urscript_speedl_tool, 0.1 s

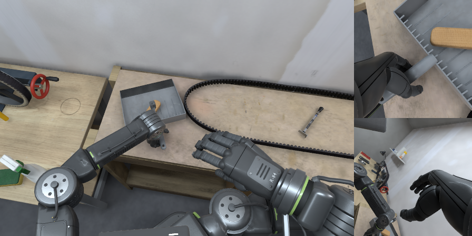R 56 389 111, -48 79 38, -67 -61 43, 47, tips 13 9 104, 18 69 106, 4 69 105, -11 70 102, -23 71 92. L -56 815 350, 58 75 31, 75 -64 15, 21, tips 13 -23 105, 18 -57 105, 3 -56 105, -10 -56 102, -23 -57 92. Camera 1755, 0 89 46, 100 0 0

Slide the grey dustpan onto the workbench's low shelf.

speedl(in_tool([0.000, 0.000, 0.000, 0.00, 0.00, 0.00]), a=5) # right
rq_move(107) # right
set_thumb([0.000, 0.000, 0.000]) # right
set_index([0.000, 0.000, 0.000]) # right
set_middle([0.000, 0.000, 0.000]) # right
set_ring([0.000, 0.000, 0.000]) # right
set_little([0.000, 0.000, 0.000]) # right
speedl(in_tool([0.000, 0.000, 0.000, 0.00, 0.00, 0.00]), a=5) # left
rq_move(212) # left
set_thumb([0.000, -0.012, 0.000]) # left
set_index([0.000, 0.013, 0.000]) # left
set_middle([0.000, 0.017, 0.000]) # left
set_ring([0.000, 0.017, 0.000]) # left
set_little([0.000, 0.017, 0.000]) # left
